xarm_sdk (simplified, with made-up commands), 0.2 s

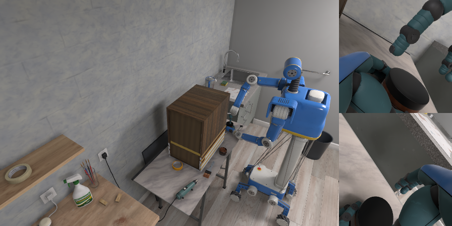R 520 -62 853, 0 0 -100, 34 -94 0, 96, tips 15 -8 124, 21 103 125, 4 103 125. L 518 -58 779, 33 -91 -25, -94 -34 0, 64, tips 15 -8 124, 20 -87 125, 5 -87 125. Base. Camera -18 1737 2174, 49 -66 -56, -82 -58 -3
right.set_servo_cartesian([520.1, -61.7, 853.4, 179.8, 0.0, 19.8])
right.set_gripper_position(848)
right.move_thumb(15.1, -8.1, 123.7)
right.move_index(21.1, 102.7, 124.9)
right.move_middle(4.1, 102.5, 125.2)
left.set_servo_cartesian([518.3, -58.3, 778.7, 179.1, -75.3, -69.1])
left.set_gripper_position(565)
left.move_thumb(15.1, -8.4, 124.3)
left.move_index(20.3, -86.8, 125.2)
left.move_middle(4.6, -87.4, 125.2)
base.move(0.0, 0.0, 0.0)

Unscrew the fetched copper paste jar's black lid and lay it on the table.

right.set_servo_cartesian([520.0, -62.0, 841.0, 179.8, 0.1, 17.6])
right.set_gripper_position(833)
right.move_thumb(15.1, -7.2, 124.2)
right.move_index(21.1, 100.7, 125.4)
right.move_middle(4.1, 100.5, 125.2)
left.set_servo_cartesian([518.1, -57.3, 778.3, 179.0, -75.3, -68.9])
left.set_gripper_position(435)
left.move_thumb(18.2, -50.3, 114.4)
left.move_index(19.4, -56.9, 120.3)
left.move_middle(4.8, -71.2, 122.2)
base.move(0.0, 0.2, 0.0)
